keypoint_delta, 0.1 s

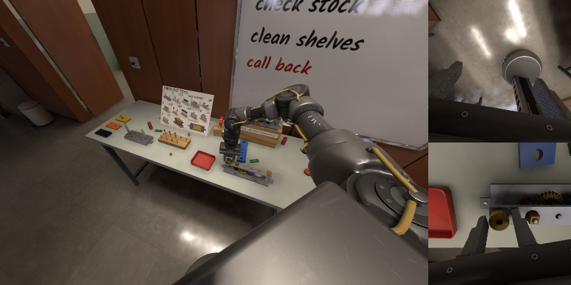R 86 666 505, 0 100 0, 99 0 -15, 37. L -574 273 87, 0 100 0, 88 0 47, 110. Base. Head -28 46. Camera 746, 0 72 70, 100 0 0

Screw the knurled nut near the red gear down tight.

R499499500502500472497500528 L500500500 B500500500
